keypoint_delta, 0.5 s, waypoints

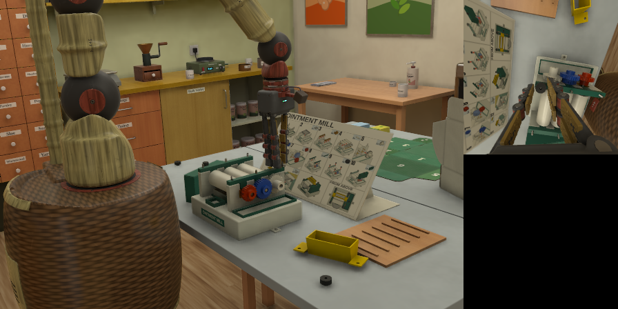R 99 381 1271, 0 100 0, -70 0 -72, 29. Base. Camera 1254, -2 28 96, 100 6 0

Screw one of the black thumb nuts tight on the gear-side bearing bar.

R500500501464501495534500503 B500500500
